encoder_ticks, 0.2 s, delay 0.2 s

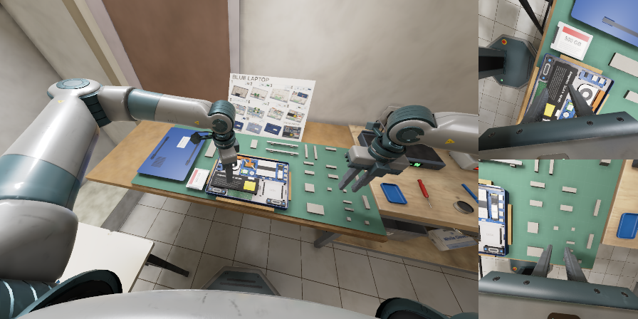R joints 108 67 -114 130 -90 80 -110, 449 -349 119, 0 0 -100, -14 -99 0, 31. L joints 90 28 -98 119 -94 83 22, 496 79 86, 0 0 -100, 93 37 0, 53. Torso joints 725. Base. Camera 133 4 597, 65 5 -76, 8 -100 0
3278,2816,749,3531,1029,2956,791,31,3075,2370,937,3400,983,2995,2300,53,725,0,0,2048

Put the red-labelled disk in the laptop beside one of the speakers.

3277,2816,749,3531,1028,2955,791,31,3076,2434,945,3422,987,3004,2493,63,725,0,0,2048
